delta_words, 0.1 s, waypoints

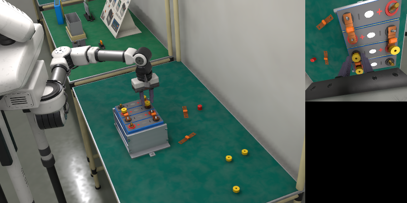R -109 1001 1461, 0 100 0, -93 0 -37, 30. Base. Camera 1160, -5 57 82, 100 8 0

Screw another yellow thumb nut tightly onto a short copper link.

R down 1 ccw 51 tipleft 1 B500500500
